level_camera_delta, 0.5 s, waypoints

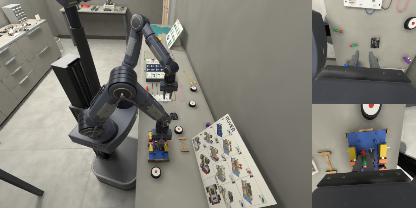R 60 788 431, 1 99 -11, -100 0 -4, 13. L 104 662 719, 0 100 0, 100 0 3, 30. Base. Camera 853, 3 71 70, 100 -4 0

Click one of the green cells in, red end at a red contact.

R500513500509500501487 L500500500500500500500 B500500500
